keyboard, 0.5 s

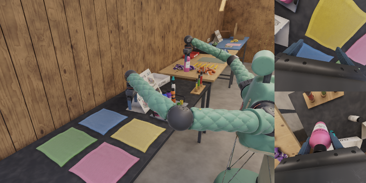R 510 481 1929, 0 100 0, -60 0 -80, 60. L -60 590 1159, 0 100 0, -32 0 -95, 110. Base. Camera 774, -2 39 92, 100 5 0

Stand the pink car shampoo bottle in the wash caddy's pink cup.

R> a56 r10 s99 x8
